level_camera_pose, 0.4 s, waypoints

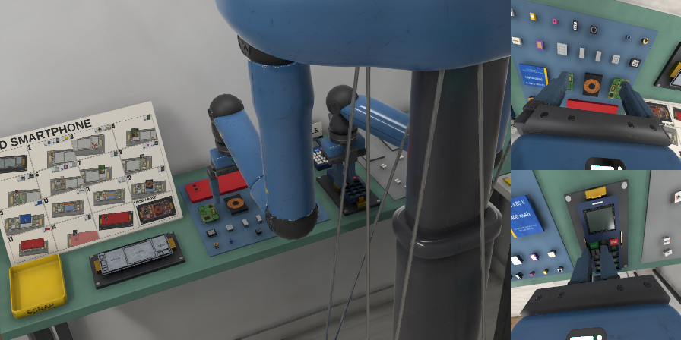R 133 956 1303, 0 100 0, 94 0 34, 19. L -130 923 1244, 0 100 0, -94 0 -34, 94. Base. Camera 1006, -5 57 82, 100 9 0
R533739576500600500594500534019 L468731561500600500406500466094 B500500500

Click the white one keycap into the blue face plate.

R537741577
